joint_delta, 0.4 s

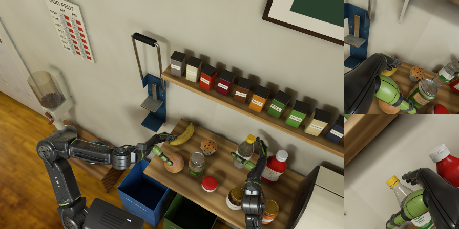R joints 76 57 -34 103 56 -44 100, 579 -248 1270, 58 81 -6, 80 -54 26, 96, tips 15 -12 123, 21 106 124, 4 106 125, -13 107 122, -28 104 102. L joints 150 37 -99 114 88 -60 133, 426 5 1251, 36 -76 -54, -91 -42 -2, 96, tips 15 12 123, 21 -106 124, 4 -106 125, -13 -107 122, -28 -104 102. Torso joints 304. Camera -53 -260 2226, 52 29 -80, 51 -86 2

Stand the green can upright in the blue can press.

R500500500501499499501500 L478456487525414517629500t500500500
